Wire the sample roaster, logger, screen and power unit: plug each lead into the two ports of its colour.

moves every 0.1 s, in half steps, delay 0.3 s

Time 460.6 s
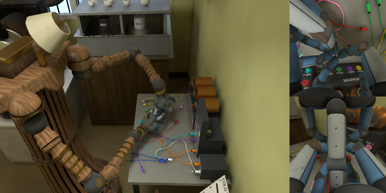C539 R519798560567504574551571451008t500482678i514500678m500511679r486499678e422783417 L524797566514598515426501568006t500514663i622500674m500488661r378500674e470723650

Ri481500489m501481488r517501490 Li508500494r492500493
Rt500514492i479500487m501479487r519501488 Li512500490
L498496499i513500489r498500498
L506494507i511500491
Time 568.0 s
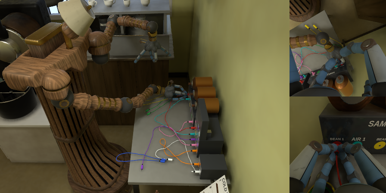C539 R572819639597522496481569430005t500486677i510501678m501511679r486504679e456770555 L507748666500600500470500595023t500521663i646500657m500478663r354500658e428691730

R502500494
R498500495
R495500496
hold
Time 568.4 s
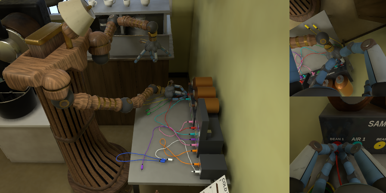C539 R572819639597522496481569430005t500486677i510501678m501511679r486504679e456770555 L507748666500600500470500595023t500521663i646500657m500478663r354500658e428691730

L494496498
hold
hold
Rt500536471i451499451m499449448r552496449
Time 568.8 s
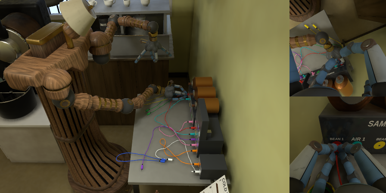C539 R572819639597522496481569430005t500486677i510501678m501511679r486504679e456770554 L508748666500600500470500595023t500521663i646500657m500478663r354500658e428691730

R499500497t500522483i467499470m499465468r536496468
Rt500492497i504499494m499503493r499496492
Rt500470501i534500501m499534500r470497499
Rt500468503i539501503m498540502r464497502
Rt500473504i535501505m499537505r461498504
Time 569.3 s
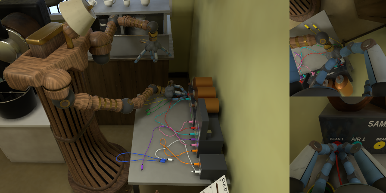C539 R572819639597522496481569430005t500485677i511500677m501510678r486503679e456770554 L508748666500600500470500595023t500521663i646500657m500478663r354500658e428691730

R489506500t500491501i515500502m499520502r469501502
R485510500t500495501i504500500m497513501r477503500
R476510500t500497501m497509501r482505500
R465508500t500499500i499500500r487505500
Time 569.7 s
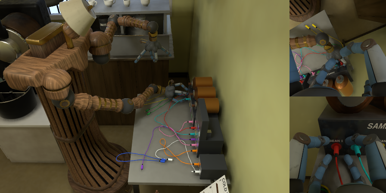C539 R573817638597523496481569430066t500455678i545500678m502541678r459497678e457770553 L508748665500600500470500595023t500521663i646500657m500478663r354500658e428690730

R450504500t500501500m496505500r490506500
R438494502m496504500r493507501 L495498496
R428474501497496497500m496502500r495508501 L495508487
R421456496497492497500t500501500r499507501 L496520474
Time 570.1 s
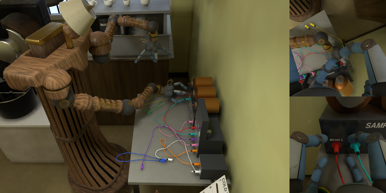C539 R570817639597524496480569431080t500450679i549500679m502551679r445495678e457771551 L508748666500600500470500595023t500521663i646500657m500478663r354500658e428691730

R423454477500486496500m499498500r508501501 L494534458
R429464458502482494500m501497500r511498500 L491548444
R435478448502480494500m502495500r510497500 L492552438501500498500e541522496
R441488444501478494500e466552396 L492552442e542520494
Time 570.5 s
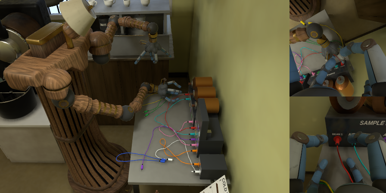C539 R556812639597523499483569429082t500452679i548500679m498553679r440503679e457778541 L507751664500600500470500595023t500521663i646500657m500478663r354500658e429692730

R445496441501478494500r503499500e459550397 L491550446e543524492
R447498442502478494500e464538397 L491548446e545528491
R449496445503478493500e484512395 L493546447e547528488
R452496444503478493500e498492394 L493546447e547528488
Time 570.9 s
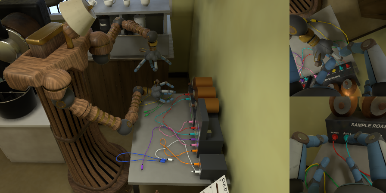C539 R542806629597521514496570429077t500452679i548500679m499549679r451501679e453789517 L507762651500600501470499595023t500521663i646500657m500478663r354500658e438696729

R451500442502476494500e492490392 L493548447
R449500441502476496500 L493548447
R447498442502476496500 L491548444
R444496439502472494500 L492552442
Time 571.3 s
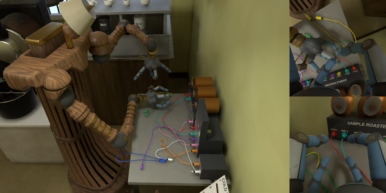C539 R531806618594516531511571431076t500452679i548500679m499548679r452500679e448793493 L505773640500600500470500595023t500521663i646500657m500478663r354500658e449701727

R440498433502470494500 L493554440
R435498424502470494500 L491548444
R430498420502468494500 L492536457
R428498419502470494500e444454382 L493522475498498499500
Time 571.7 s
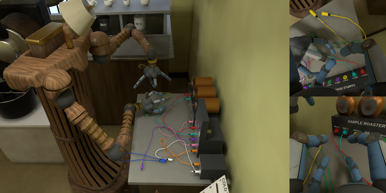C539 R520806606587512548526572435076t500452679i548500679m499548679r452500679e444790469 L504785628500600501470500595023t500521663i646500657m500478663r354500658e462709722

R429500423502474496500
R436498435502480496500 L496498498
R454498454503488499500
R474498476503492499500
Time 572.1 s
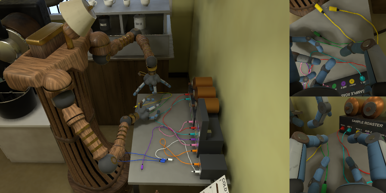C539 R506806590574508566542571444076t500452679i548500679m500548679r452500679e435780443 L504793618500600500469500595023t500521663i646500657m500478663r354500658e471716717

R490498489
hold
R496498498500500500500
hold
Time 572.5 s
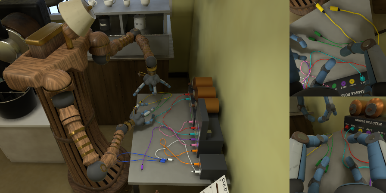C539 R496805580567506574549571450076t500452679i548500679m500548679r452500679e425775430 L503793618500600500469500595023t500521663i646500657m500478663r354500658e470716717

hold
hold
hold
B492498500
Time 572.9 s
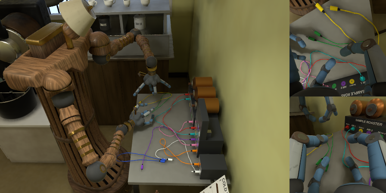C539 R496806579567506574549571450076t500452679i548500679m500548679r452500679e424775430 L504793618500600500469500595023t500521663i646500657m500478663r354500658e470716717

B478493501
B465489501
B461489501
B466491500
B480494500
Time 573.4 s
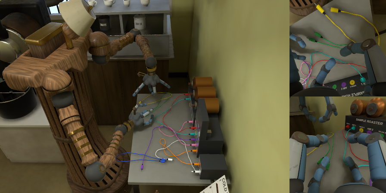C539 R493806580567506574549571450076t500452679i548500679m500548679r452500679e420774430 L501794618500600500469500595023t500521663i646500657m500478663r354500658e466716717

hold
hold
R507504499
hold
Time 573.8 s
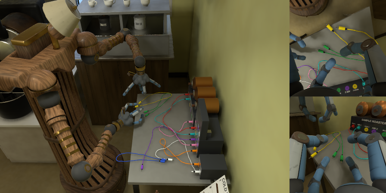C539 R475805580567505574550571450076t500452679i548500679m500548679r452500679e406775430 L483792619501600500469501595023t500521663i646500657m500478663r354500658e451716718

hold
hold
hold
hold
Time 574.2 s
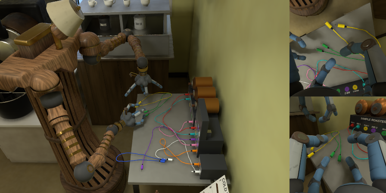C539 R479806580567506574549571450076t500452679i548500679m500548679r452500679e407775430 L487794619500600500469500595023t500521663i646500657m500478663r354500658e452716717

hold
R499498497 L498500499
R506492492499506502500 L494506498
R516484483497512503500 L491518496
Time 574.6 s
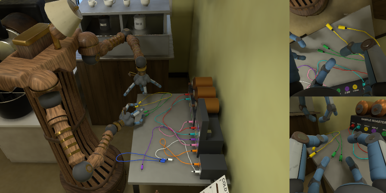C539 R477805580567506574549571450076t500452679i548500679m500548679r452500679e406775430 L485793619500600500469500595023t500521663i646500657m500478663r354500658e452716718

R536470468496520505500 L490538493
R552460455495530507500 L489554491
R559456449492534508500 L489562491
R556458452492534508500 L486560492500502500500
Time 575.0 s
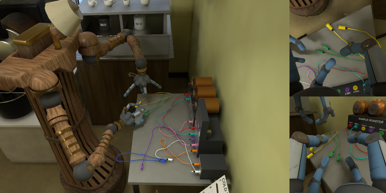C539 R480804578570507571546571447076t500452679i548500679m500548679r452500679e408773430 L485796619500600500469500595023t500521663i646500657m500478663r354500658e452717717

R542466464495526507500 L487544494
R526478476496518505500 L492526494
R510488487
L496500498
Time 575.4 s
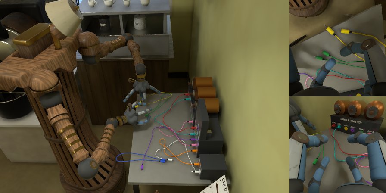C539 R493796568584515553529570435076t500452679i548500679m500548679r452500679e415766430 L483809617500600500470500595023t500521663i646500657m500478663r354500658e452726716

hold
hold
L488502497
L473510497500498500500
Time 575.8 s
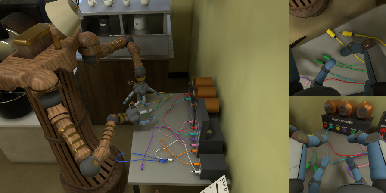C539 R497793564587518546522570432076t500452679i548500679m500548679r452500679e418765430 L482812617500600500470500595023t500521663i646500657m500478663r354500658e452729716

L451520496500496500500
L439528495501496498500e486524503
L441538494501496498500e487528499
L454544495500496500500
